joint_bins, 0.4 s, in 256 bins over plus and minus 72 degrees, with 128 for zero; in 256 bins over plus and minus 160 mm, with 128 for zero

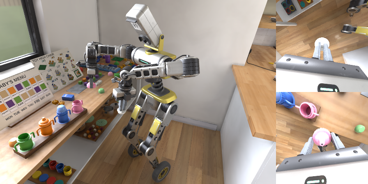R joints 92 47 -82 113 90 -97 93, 420 -180 192, 9 -2 -100, -46 -89 -3, 58. L joints 126 45 -124 112 110 -68 -40, 420 177 192, 8 -9 -99, -99 11 -9, 10. Torso joints 391. Base. Camera 884 828 734, -58 -66 -48, -77 64 4

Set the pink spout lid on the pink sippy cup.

128 128 128 128 128 128 128 121 128 128 128 128 128 128 128 0 128 159 125 108
